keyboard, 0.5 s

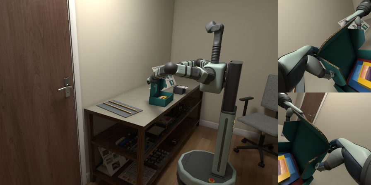R 228 441 1897, -33 85 -42, -93 -36 1, 56, tips 11 4 104, 17 73 106, 4 73 105, -11 73 102. L 135 442 1717, 18 84 50, 53 35 -78, 59, tips 11 -3 104, 18 -75 105, 3 -73 105, -10 -73 102. Base. Camera 1413, 1 29 96, 100 -2 0

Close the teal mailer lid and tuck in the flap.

R> d34 f27 s24 i1 q2 j8 x11 thumb 0 5 0 index 0 -5 0 middle 0 -5 0 ring 0 -6 0 L> d39 f26 s15 i7 e1 j5 x10 thumb 0 -4 0 index 0 7 0 middle 0 5 0 ring 0 5 0
